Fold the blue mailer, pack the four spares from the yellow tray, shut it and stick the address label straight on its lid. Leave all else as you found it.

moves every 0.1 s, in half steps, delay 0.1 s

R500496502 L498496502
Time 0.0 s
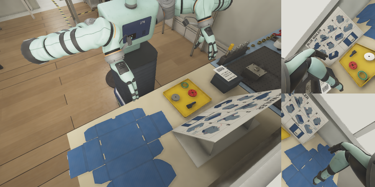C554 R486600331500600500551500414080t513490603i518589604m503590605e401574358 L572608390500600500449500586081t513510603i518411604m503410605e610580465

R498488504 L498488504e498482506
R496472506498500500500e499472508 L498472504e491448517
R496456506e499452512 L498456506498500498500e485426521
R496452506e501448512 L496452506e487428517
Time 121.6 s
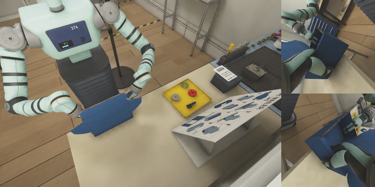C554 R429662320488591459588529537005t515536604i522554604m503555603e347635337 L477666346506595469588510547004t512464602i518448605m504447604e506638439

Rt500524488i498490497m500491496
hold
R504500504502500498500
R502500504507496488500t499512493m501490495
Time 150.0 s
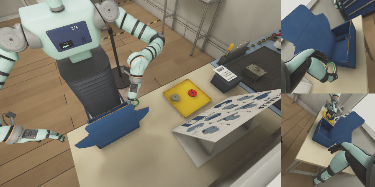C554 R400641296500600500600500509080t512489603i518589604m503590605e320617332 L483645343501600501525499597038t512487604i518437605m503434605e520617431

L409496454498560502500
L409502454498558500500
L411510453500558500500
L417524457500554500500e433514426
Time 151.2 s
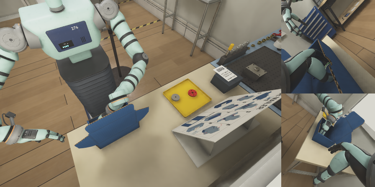C554 R400641296500600500600500509080t512489603i518589604m503590605e320617332 L449667325500600500585500553038t512487604i518437605m503434605e495627403

L500498502
Lt500486498i499508499m500506499
Lt500493499i500503499m500502499
Lt501500500i500499500m500499500
Lt500501500i500498500
Lt500501500i500498500m500498500
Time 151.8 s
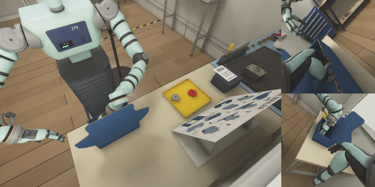C554 R400641296500600500600500509080t512489603i518589604m503590605e320617332 L449667325500600500585500553041t512489605i518437605m503434605e495627403

Lt500501500i500497500m500497500
Lt500503500i500495500m500495500
Lt500508500i500488500m500489500
Lt501506500i499487500m500489500
Li499489500m500491500
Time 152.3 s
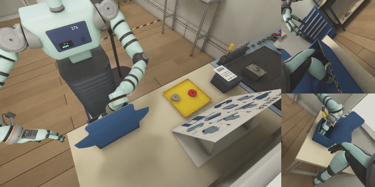C554 R400641296500600500600500509080t512489603i518589604m503590605e320617332 L449667325500600500585500553055t512495605i518428605m503426605e495627403

Li499497500m500494500
Li500502500
Li500504500m500498500
Lt500499500m501500500
hold
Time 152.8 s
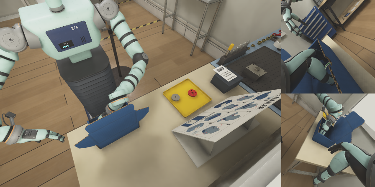C554 R400641296500600500600500509080t512489603i518589604m503590605e320617332 L449667325500600500585500553061t513496605i517425605m504420605e495627403

Lm500501500
Lm500502500
Lm500503500
L502498504
Lm500503501
Lm500503501
hold
L500498504m500503500
hold
Lm500503500
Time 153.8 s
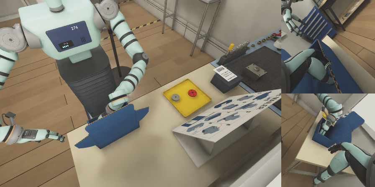C554 R400641296500600500600500509080t512489603i518589604m503590605e320617332 L449667325500600500585500553059t513496605i517425605m504424605e495628404

hold
L502480502t500502500i500498500m499500500
L504438504m500499500
L512408507500496500500
L535410518500486500500
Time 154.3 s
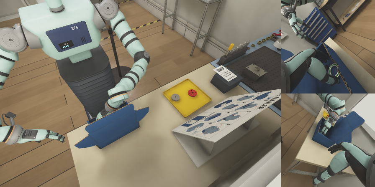C554 R400641296500600500600500509080t512489603i518589604m503590605e320617332 L450658325500600500584500553061t513497605i517423605m503424605e497625403

L560430528500476500500t500501500
L582460537500466502500
L597482542502462502500
L601492544502462500500e547500571
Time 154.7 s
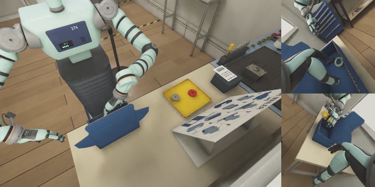C554 R400641296500600500600500509080t512489603i518589604m503590605e320617332 L465646331500600500571500570062t513498605i517423605m504423605e508618410

L601496544500460500500
L599496544500460500500
L599494544502460500500
L599496544502460500500
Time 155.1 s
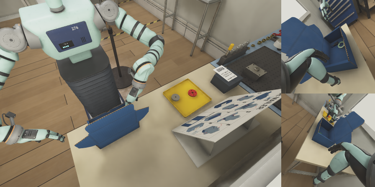C554 R400641296500600500600500509080t512489603i518589604m503590605e320618332 L487645341500600500547500588062t513498605i517423605m504423605e518617427

L599496542500460500500
L599496542500460498500e516488561
L599496542500462498500e511488555
L599496542500460500500e509482552
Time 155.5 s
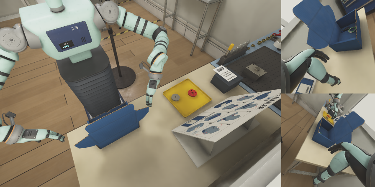C554 R400641296500600500600500509080t512489603i518589604m503590605e320618332 L509645350500600500518500598062t513498605i517423605m504423605e524614442

L599494544502460500500e509480548
L599494544502460498500
L597496542500460498500
L597496542500460498500
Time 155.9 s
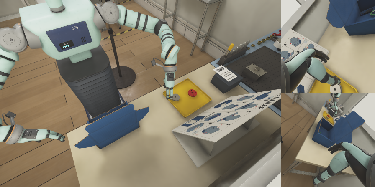C554 R400641296500600500600500509080t512489603i518589604m503590605e320618332 L532645359499600500487499599062t513498605i517423605m504423605e526609454

L582496537500466498500
L541494519
L510496507500496500500
hold
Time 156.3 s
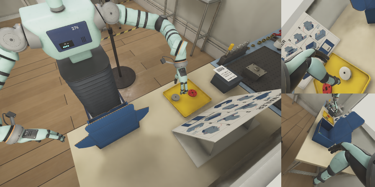C554 R400641296500600500600500509080t512489603i518589604m503590605e320618332 L546644365500600500469500595062t513498605i517423605m504423605e527606459

hold
L496498500
hold
L498514502
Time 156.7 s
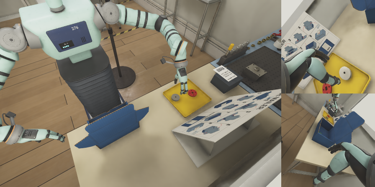C554 R400641296500600500600500509080t512489603i518589604m503590605e320618332 L546644365499600500469500595062t513498605i517423605m504423605e527606459

L500556500
L500584500
L500578500
L498560502500500498500
